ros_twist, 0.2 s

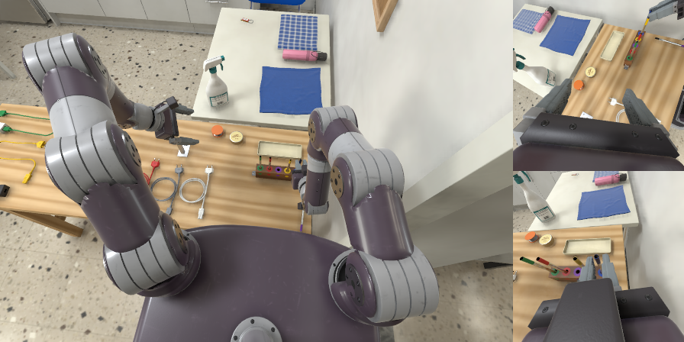R 473 -101 147, 84 14 -52, 17 -99 0, 17. L 493 277 288, 42 -54 -73, -91 -30 -30, 94. Camera 6 9 984, 45 5 -89, 11 -99 0

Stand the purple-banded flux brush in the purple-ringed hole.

right_twist: {linear: {x: 0.000, y: 0.000, z: 0.000}, angular: {x: 0.00, y: 0.00, z: 0.00}}
right_gripper: {position: 0.022}
left_twist: {linear: {x: 0.000, y: 0.000, z: 0.000}, angular: {x: 0.00, y: 0.00, z: 0.00}}
left_gripper: {position: 0.094}
